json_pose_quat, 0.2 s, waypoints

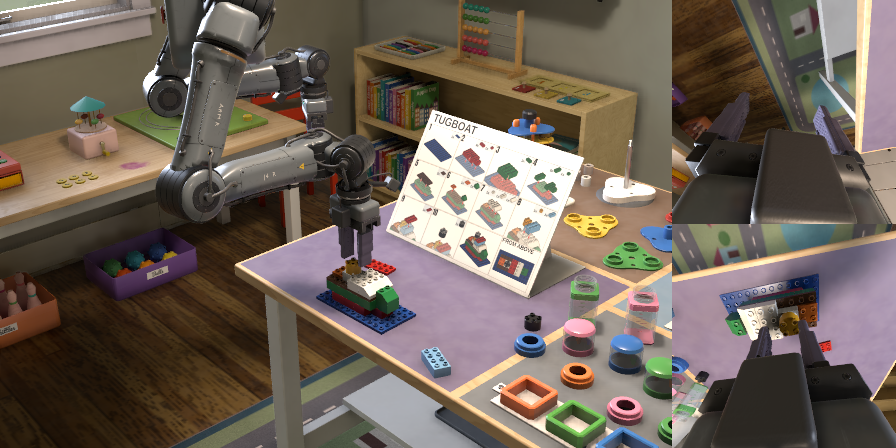R 228 -249 110, 0 0 -100, -52 85 0, 40. L 233 315 139, 0 0 -100, 0 -100 0, 94. Base. Camera -49 -1820 952, 14 89 -44, 99 -17 -3
{"right": {"position": [0.228, -0.249, 0.110], "rotation": [0.002, -0.271, 0.962, -0.001], "gripper": 0.040}, "left": {"position": [0.233, 0.315, 0.139], "rotation": [0.000, 1.000, 0.000, 0.000], "gripper": 0.094}, "base": [0.000, 0.000, 0.000]}

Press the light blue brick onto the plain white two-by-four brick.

{"right": {"position": [0.242, -0.287, 0.119], "rotation": [0.000, -0.228, 0.974, 0.001], "gripper": 0.076}, "left": {"position": [0.233, 0.315, 0.138]}, "base": [0.000, 0.000, 0.001]}
